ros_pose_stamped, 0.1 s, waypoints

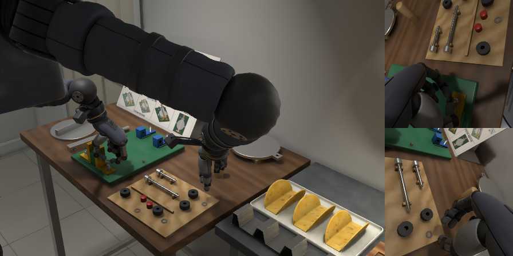R 420 -194 80, 0 0 -100, 59 81 0, 19, tips 15 30 124, 23 63 125, 7 64 125, -10 40 66, -22 39 59. L 286 88 53, -20 16 -97, -76 59 26, 4, tips 17 -33 107, 19 -58 109, 6 -45 62, -10 -42 56, -22 -42 51. Base. Camera -164 -884 699, 55 70 -46, 79 -61 0
right_pose: {position: {x: 0.4197, y: -0.1939, z: 0.0799}, orientation: {x: -0.308, y: -0.951, z: 0.002, w: 0.000}}
right_gripper: {position: 0.0186}
right_thumb: {thumb_x: 0.0150, thumb_y: 0.0298, thumb_z: 0.1240}
right_index: {index_x: 0.0232, index_y: 0.0632, index_z: 0.1253}
right_middle: {middle_x: 0.0067, middle_y: 0.0635, middle_z: 0.1251}
right_ring: {ring_x: -0.0098, ring_y: 0.0403, ring_z: 0.0656}
right_little: {little_x: -0.0215, little_y: 0.0394, little_z: 0.0595}
left_pose: {position: {x: 0.2855, y: 0.0877, z: 0.0528}, orientation: {x: 0.435, y: -0.891, z: -0.118, w: 0.054}}
left_gripper: {position: 0.0035}
left_thumb: {thumb_x: 0.0174, thumb_y: -0.0331, thumb_z: 0.1066}
left_index: {index_x: 0.0195, index_y: -0.0580, index_z: 0.1086}
left_middle: {middle_x: 0.0065, middle_y: -0.0453, middle_z: 0.0624}
left_ring: {ring_x: -0.0103, ring_y: -0.0418, ring_z: 0.0564}
left_little: {little_x: -0.0218, little_y: -0.0416, little_z: 0.0514}
base: {forward: 0.0000, left: 0.0000, turn_left: 0.000}

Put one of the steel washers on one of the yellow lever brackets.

right_pose: {position: {x: 0.4198, y: -0.1938, z: 0.0798}, orientation: {x: -0.308, y: -0.951, z: 0.002, w: 0.000}}
right_gripper: {position: 0.0175}
right_thumb: {thumb_x: 0.0151, thumb_y: 0.0296, thumb_z: 0.1241}
right_index: {index_x: 0.0232, index_y: 0.0633, index_z: 0.1253}
right_middle: {middle_x: 0.0066, middle_y: 0.0636, middle_z: 0.1250}
right_ring: {ring_x: -0.0098, ring_y: 0.0402, ring_z: 0.0656}
right_little: {little_x: -0.0214, little_y: 0.0389, little_z: 0.0596}
left_pose: {position: {x: 0.2866, y: 0.0867, z: 0.0492}, orientation: {x: 0.436, y: -0.890, z: -0.115, w: 0.065}}
left_gripper: {position: 0.0003}
left_thumb: {thumb_x: 0.0175, thumb_y: -0.0391, thumb_z: 0.1035}
left_index: {index_x: 0.0193, index_y: -0.0509, index_z: 0.1050}
left_middle: {middle_x: 0.0065, middle_y: -0.0449, middle_z: 0.0626}
left_ring: {ring_x: -0.0105, ring_y: -0.0421, ring_z: 0.0560}
left_little: {little_x: -0.0210, little_y: -0.0403, little_z: 0.0527}
